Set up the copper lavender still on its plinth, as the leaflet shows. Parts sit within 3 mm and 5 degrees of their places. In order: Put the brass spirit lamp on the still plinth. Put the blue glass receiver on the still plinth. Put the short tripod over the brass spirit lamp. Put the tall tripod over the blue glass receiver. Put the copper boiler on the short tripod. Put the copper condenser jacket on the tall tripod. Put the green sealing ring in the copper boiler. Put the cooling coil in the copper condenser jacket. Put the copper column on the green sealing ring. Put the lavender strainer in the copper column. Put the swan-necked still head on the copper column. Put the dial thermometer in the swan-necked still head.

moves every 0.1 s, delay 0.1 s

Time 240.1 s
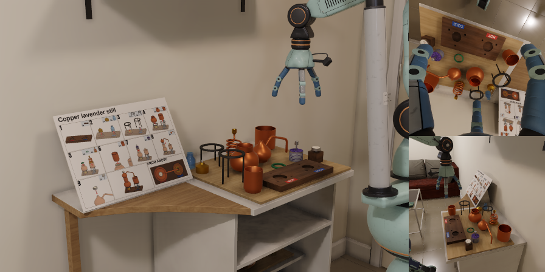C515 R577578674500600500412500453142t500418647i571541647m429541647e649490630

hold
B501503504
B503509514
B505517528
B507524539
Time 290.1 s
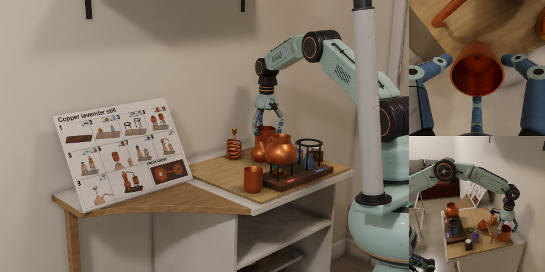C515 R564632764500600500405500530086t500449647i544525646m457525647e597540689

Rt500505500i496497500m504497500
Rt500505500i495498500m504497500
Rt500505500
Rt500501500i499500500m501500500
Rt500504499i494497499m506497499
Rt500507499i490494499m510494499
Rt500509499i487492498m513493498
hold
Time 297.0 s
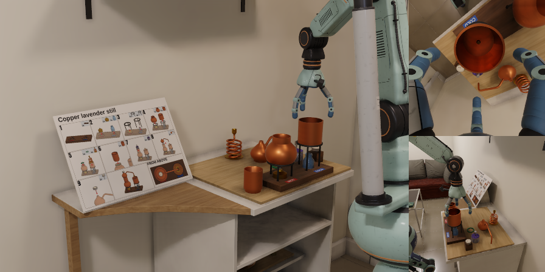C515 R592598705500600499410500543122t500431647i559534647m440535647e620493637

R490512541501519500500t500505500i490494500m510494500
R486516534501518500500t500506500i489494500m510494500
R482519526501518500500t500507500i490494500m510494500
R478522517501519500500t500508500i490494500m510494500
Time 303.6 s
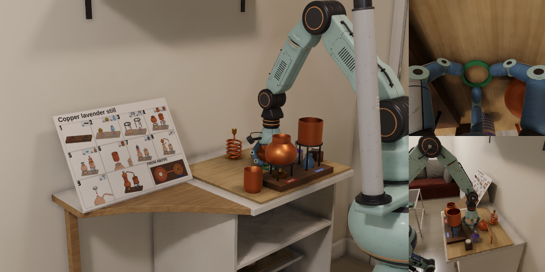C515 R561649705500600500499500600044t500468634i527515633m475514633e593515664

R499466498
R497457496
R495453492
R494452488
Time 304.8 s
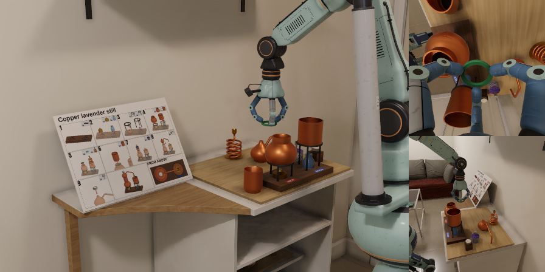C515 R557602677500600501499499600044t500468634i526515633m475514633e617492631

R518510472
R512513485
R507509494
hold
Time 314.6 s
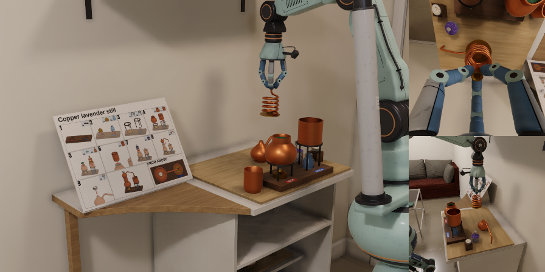C515 R565575712500600500410500457012t500486646i513508645m488507645e614496641

R531486478500462500500
R533488477500462499500
R536490475499462499500
R538493473499464499500
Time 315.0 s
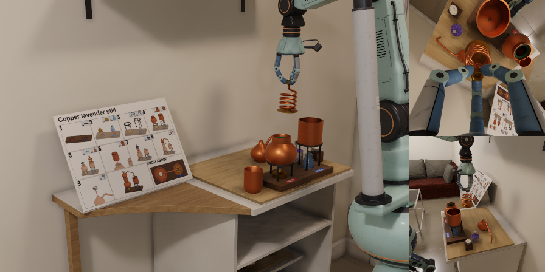C515 R579570702500600500448500415012t500486646i513508645m488507645e623491628

R538498473500468500500
R528506479500476500500i489494494m512495493
R517511487499485499500
R507508495499493499500
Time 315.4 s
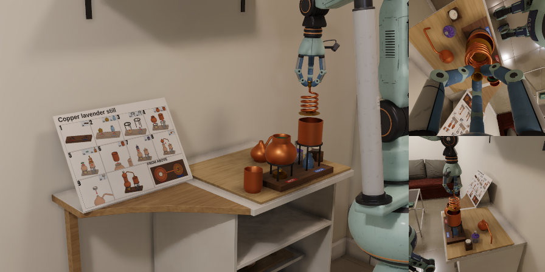C515 R592572692499600500483500402012t500486646i513508645m488507645e630489616

R502502500500498499500
hold
hold
R500504498501499500500
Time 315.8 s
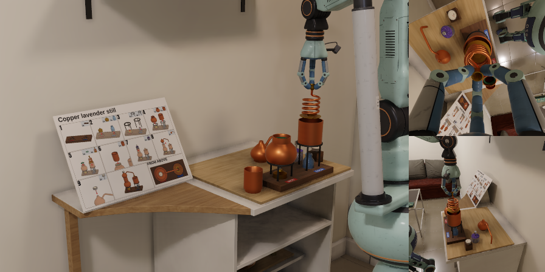C515 R592573692500600500484500401012t500487646i513508645m488507645e630489616

R501508497502497499500
R501509498
R500509500
R500515501
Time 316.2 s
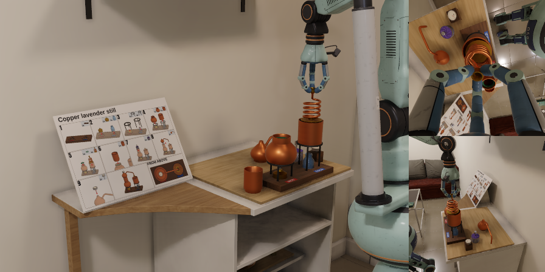C515 R592577691501600502487502401012t500487646i513508645m488507645e630489616

R500520500
R500524499
R500524500
R500524500
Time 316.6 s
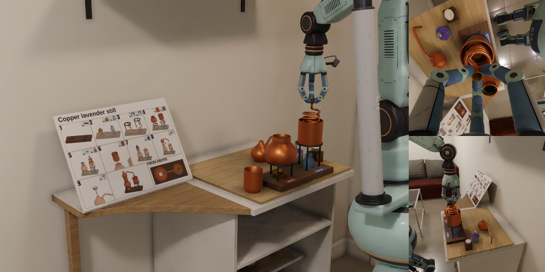C515 R592587691501600502487502401012t500487646i513508645m488508645e628489619

R500522500i488494494m511493494
R500515500
R500508500
hold
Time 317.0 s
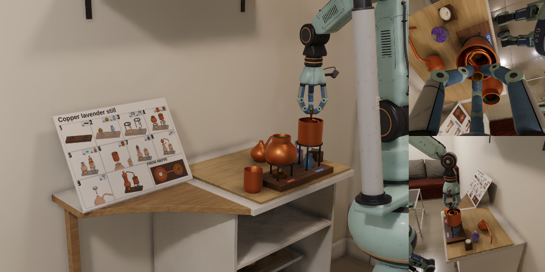C515 R592595691501600502487502401012t500487646i513508646m488507645e627490622

R500500500
hold
hold
R500500500500498501500
R500501499500497501500t500507497i492495496m509496496
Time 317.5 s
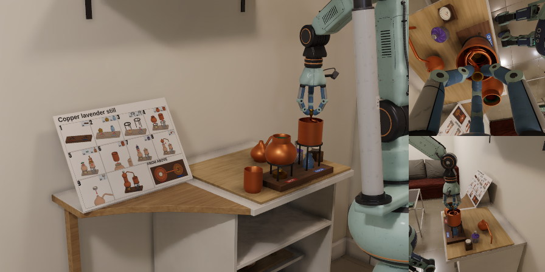C515 R592595691500600502488502401012t500487646i513508646m488507645e627490622

R500501499500498500500t500502499i497498499m503499499
Rt500499500i501501500m499501500
Rt500497500i503502500m497502500
Rt500497500i503502500
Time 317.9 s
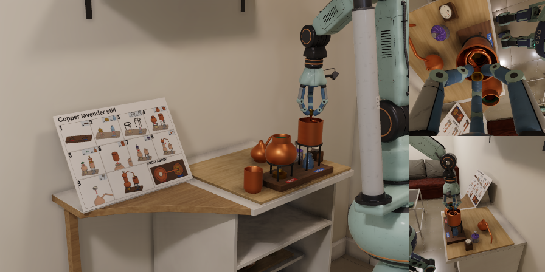C515 R592595691500600502490502401016t500484646i514509646m486508646e627490622

hold
Ri501500500
Rt500498500m499501500
Rt500498500i501500500m498501500
Rm498501501
Rt500498501
Ri501500501
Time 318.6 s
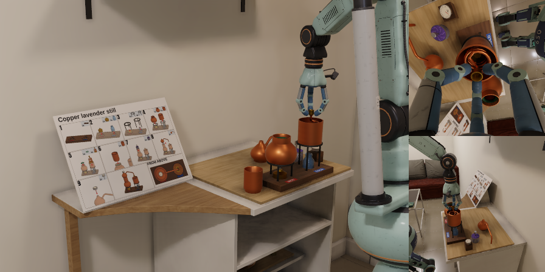C515 R592595691500600502490502401024t500480647i517510646m482510647e627490622

Rt500499500
R500498500t500494500i505503501m495503500
R500490500t500482500i515509500m485509500
R498482499500501500500t500478500i519511500m481511500
R489477491500506500500
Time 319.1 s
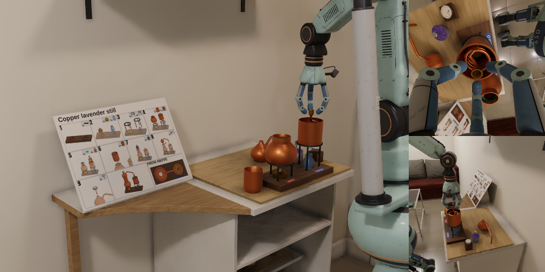C515 R592591691500600502490502401052t500464647i529517647m471517647e628489620

R478477482500511500500m491505500
R470485475499516500500
R465495471499520500500
R462503469499524501500
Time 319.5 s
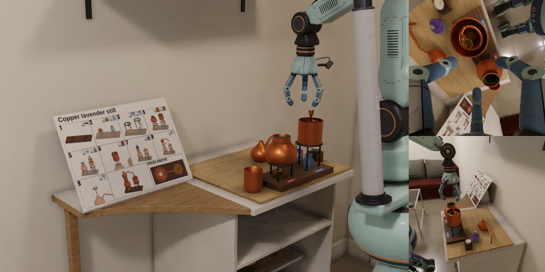C515 R579584681501600502467502406070t500456647i537521647m463522647e631489618

R462507470499526501500
R463512469499527501500
R464516470499528501500
R465519472499529501500
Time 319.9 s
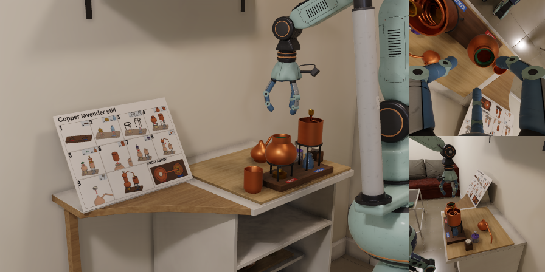C515 R563589668501600502432502427071t500456647i537521647m462522647e628490623

R465523472499530501500
R468528474500529501500
R471532476500528501500
R474537479499527502500
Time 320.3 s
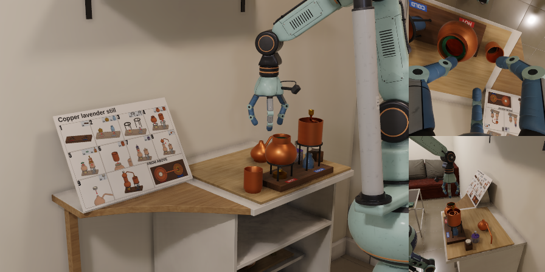C515 R548601656501600501407502463071t500456647i537521647m462522647e616492628

R478541483499524502500
R483544486499522501500
R489543491499518501500
R495536495500513501500
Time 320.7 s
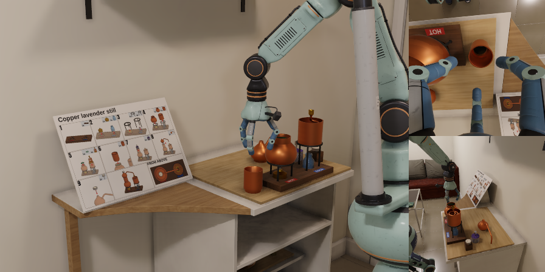C515 R540619650501600500400501495071t500456647i537521647m462522647e602497632

R498527498500508501500
R499514499500504501500
R500504500
hold
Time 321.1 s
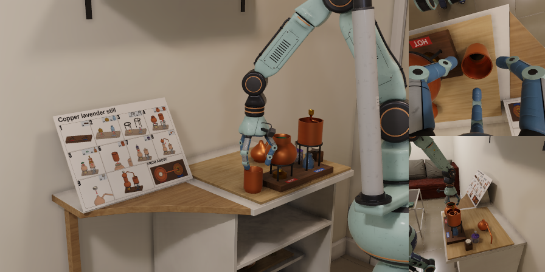C515 R540626650500600500400500503071t500456647i537521647m462522647e597499634

hold
R500509500
R501518500t500501500i499500500m501500500
R501519500t500504499i495497499m505497499
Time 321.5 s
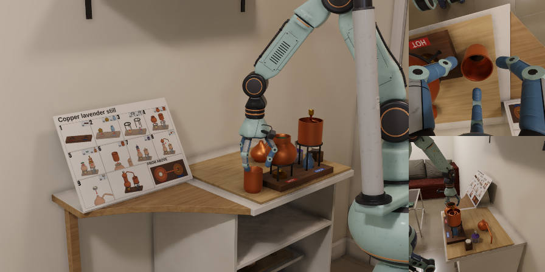C515 R540630650500600500400500503071t500456647i537521647m463522647e595501635

R500515500t500503500i498499500m502498500
R500508500t500504499i495497499m505497499
Rt500500501i501500500m499500500
R500500500m499501500
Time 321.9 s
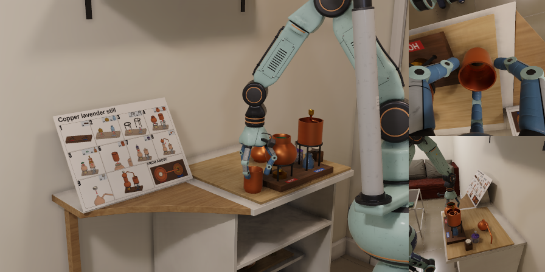C515 R540634650500600500400500503063t500460647i534519646m466519646e592502636

Rt500504500i496498500m504498500
Ri496498500m504498500
Rt500506499
Rt500505500i501500500m499500500
Rt500501500i498499500m502499500
Rt500504499i493496498m507496498
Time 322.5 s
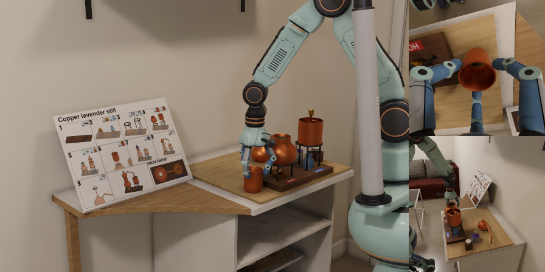C515 R540634650500600500400500503056t500465646i532518647m468518646e592502636

Rt500506498i488493497m512493497
Rt500508498i487493497m512493497
Ri488494497m511494497
Rm511495497
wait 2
R500490500
R500477500
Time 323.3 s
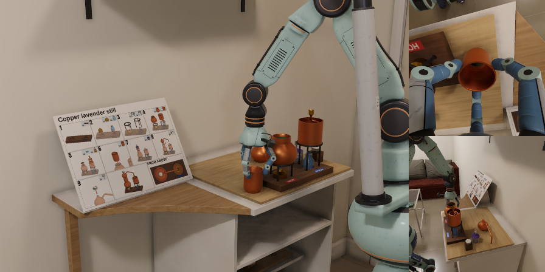C515 R540632650500600500400500503054t500465646i531518646m469517646e593502635

R502464501
R503454502
R505449504
R508449506
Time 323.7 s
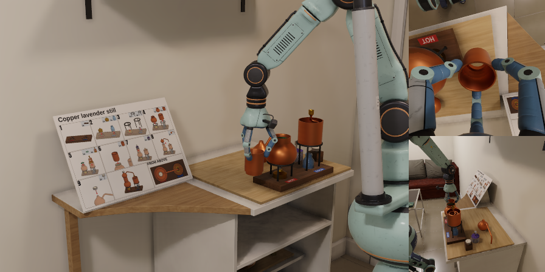C515 R541614651499600501400499503054t500465646i531518646m469517646e606495631

R511450509
R515452511
R522457516
R528464520
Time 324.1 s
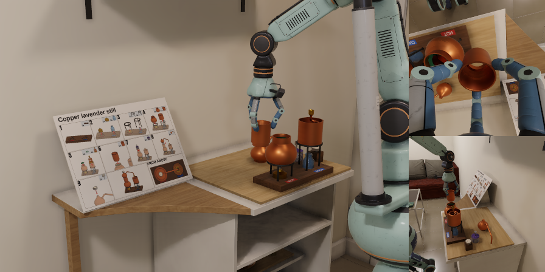C515 R549592656499600500400499503054t500465646i531518646m469517646e622491626

R532478524
R535492526
R526506520500500499500m512496497
R515513512
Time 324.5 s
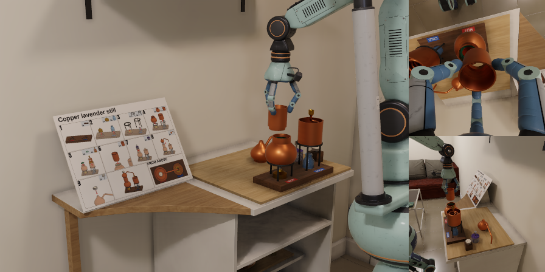C515 R562588665499600500400499503054t500465646i531518646m469517646e629489622

R507511506
hold
hold
hold
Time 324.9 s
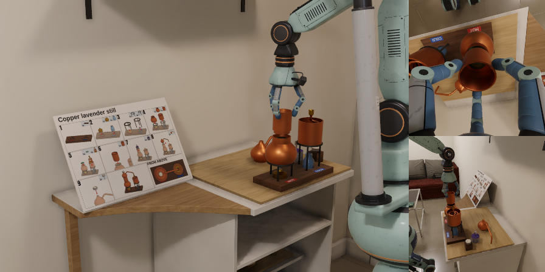C515 R564590667500600500400500503054t500466646i531518647m469518646e629489622

R500503500
R500507500
R500508499
R500508499i487495496
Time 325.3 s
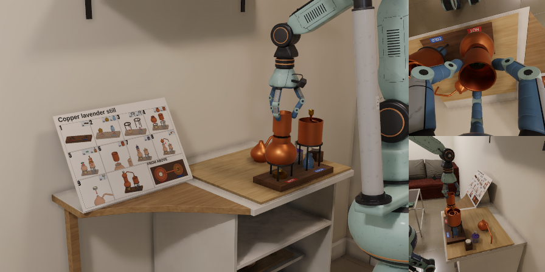C515 R564593667500600500400500503054t500466646i531518647m469518646e628490623

R500507500
R500506500
R500503500
hold
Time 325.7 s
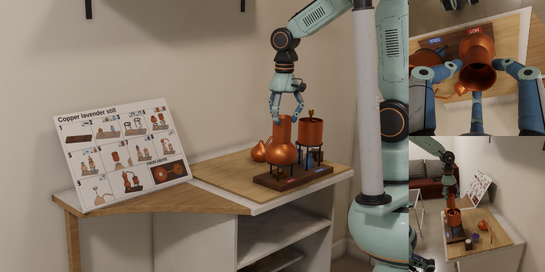C515 R564596667500600500400500503054t500466646i531518646m469518646e627490624

hold
R500501500
R500502501t500505499i491496498m509496498
Rt500502499i497499499m503499499
Rt500499500i501501500m499501500
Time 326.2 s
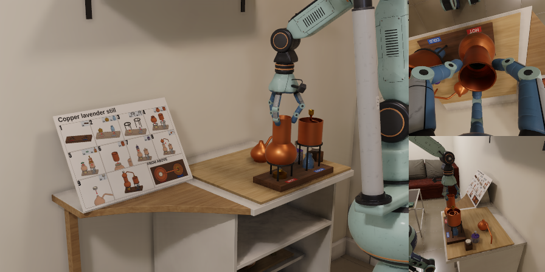C515 R564596667500600500400500503056t500465646i532519647m469518646e627490624

Rt500497500i502502500m497502500
Rt500495500i504502500m496502500
Rt500494500i504502500m495502500
Ri503501500m497501500
hold
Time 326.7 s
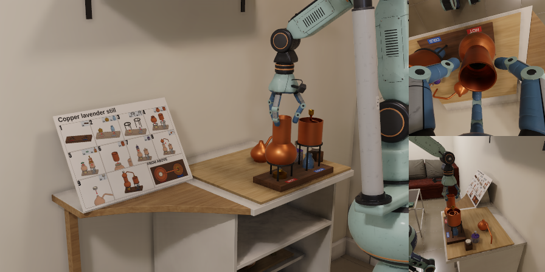C515 R564596667500600500400500503067t500459646i536521647m464521646e627490624

hold
hold
R500490500
R501479502t500505500i495497500m505497500
R506475514500499500500t500512500i490494500m510494500
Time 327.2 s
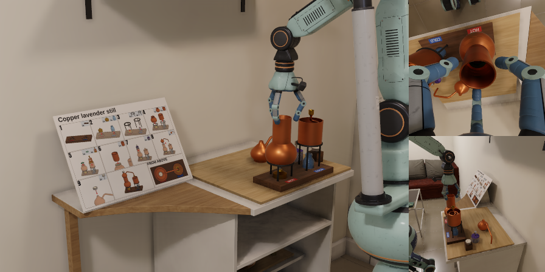C515 R564591667500600500400500503066t500459646i536520647m465520646e629490622

R511479528500498500500i490494500m510494500
R514489540500497500500t500511500i489494500m510494500
R516501546500497500500t500511500i489494500m510495500
R518509548500497499500t500502499i497499499m503499499
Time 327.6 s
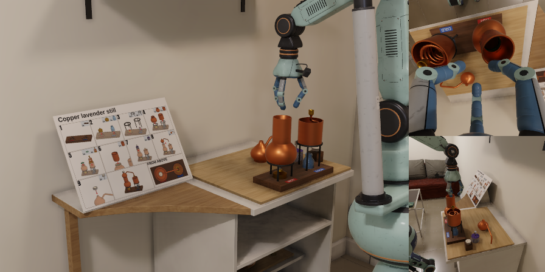C515 R571586683499600500400499499037t500474646i523513647m477513647e626490624

R518514547501496499500t500505498i493496497m507496497
R517518546501495500500t500501500i499499500m501499500
R516521544501495500500t500505500i495497499m504497499
R516525543501496500500t500506499i492496498m507496498
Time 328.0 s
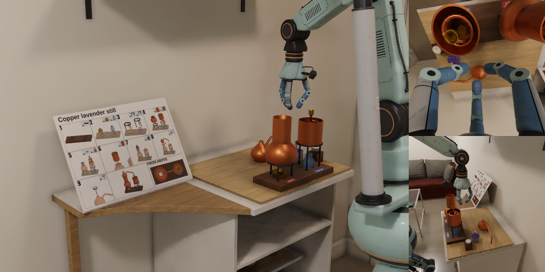C515 R579594703500600499400499492028t500478646i519510646m481511645e619493636

R515529541501496499500t500502501i499500501m501499501
R514533538501495499500t500500501i499500500m500500501
R513537535501496500500t500497501i503502502m496502502
R510541528501497500500t500499500i502501501m499501501
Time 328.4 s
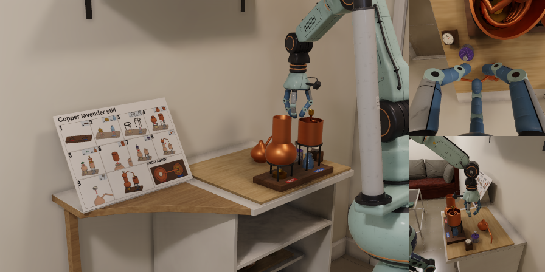C515 R586608720500600499401500486023t500480646i516509645m483510646e614499651

R507543520501497500500i502501501
R504537511
R502527505501499500500
R501514501501499500500
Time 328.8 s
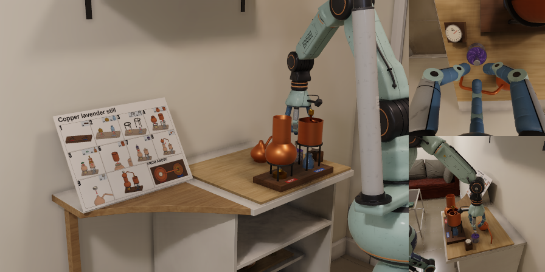C515 R588623726500600499402500483025t500479646i517510646m482510646e611506662

hold
hold
hold
R499509499
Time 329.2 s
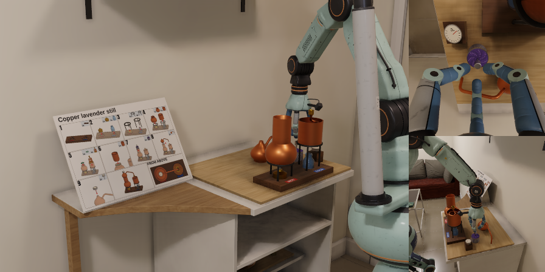C515 R588624726500600500402500482025t500479646i517510646m482510646e611506662

R499517499t500503500i498499500m503499500
R500518499t500502499i496498498m504498498
R500514500t500503500i498499500m502499500
R500507500t500502500i497498499m503498499
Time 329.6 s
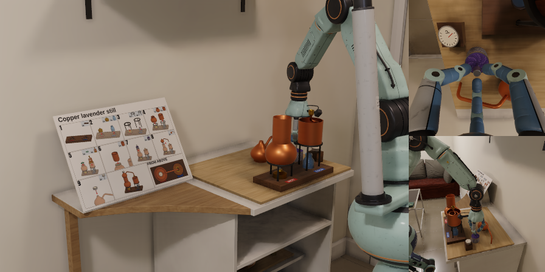C515 R588631725500600500402500482019t500481646i515509645m485509645e609509665

R500502500t500501501i500500501m500500501
Rt500502499i497498499m503498499
Rt500503501i498499501m502499501
Rt500502499i498499499m502499499
Rt500505498i495497497m505497497
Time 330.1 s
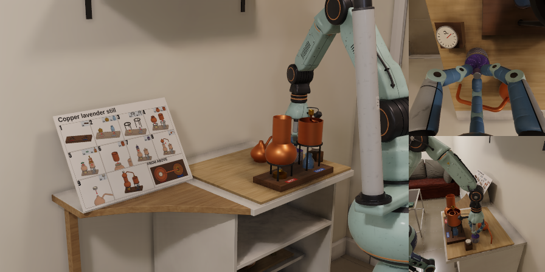C515 R588632725500600500402500482014t500485646i513508646m487508646e609509666

Rt500508496i490494494m510494494
hold
Ri492495496m508495496
hold
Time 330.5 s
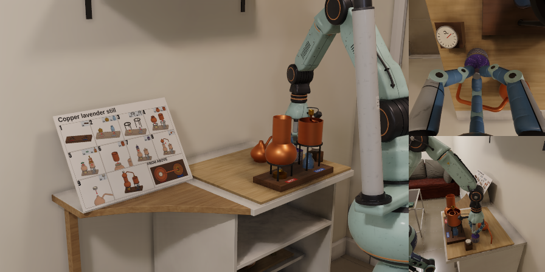C515 R588632725500600500402500482009t500487645i511506644m489506644e609509666

hold
Rm508496496
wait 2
R500490500
R499477499
R497464497
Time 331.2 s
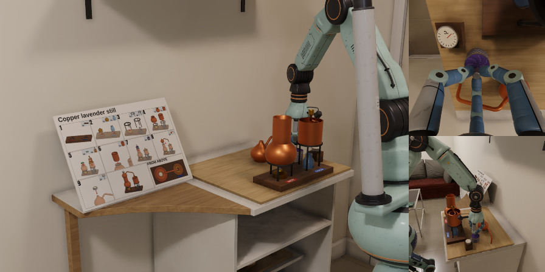C515 R588629725500600500402500482009t500487645i511506645m489506645e610507663

R495456495
R491453492
R488452488
R485454484
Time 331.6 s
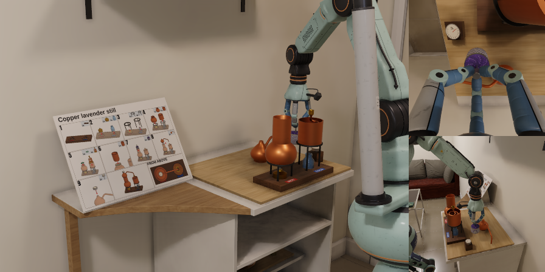C515 R585609722500600500402500482009t500487645i511506645m489506645e613500652

R483456480
R481458475
R481462472
R480465467
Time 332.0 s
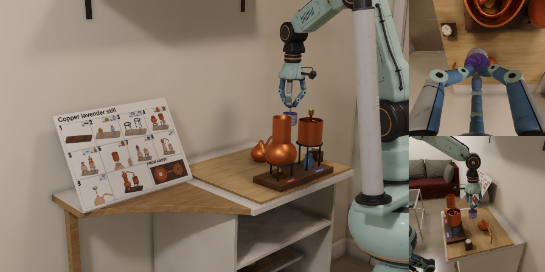C515 R577590713500600501402500482009t500487645i511506645m489506645e616495640

R481469463
R483473460
R484476457
R486481454
